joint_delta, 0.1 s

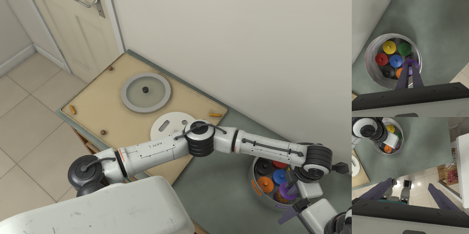R joints 119 31 -79 88 -64 115 -114, 416 -144 1155, 0 0 -100, 0 -100 0, 128. L joints 88 -3 -75 47 75 -96 28, 589 -8 921, 8 -2 -100, -34 -94 -1, 12. Torso joints 317. Base. Camera 155 -80 1808, 22 48 -85, 89 -46 -3

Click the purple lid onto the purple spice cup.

R500500500499500500500500 L491501498502495508501489 B500500500
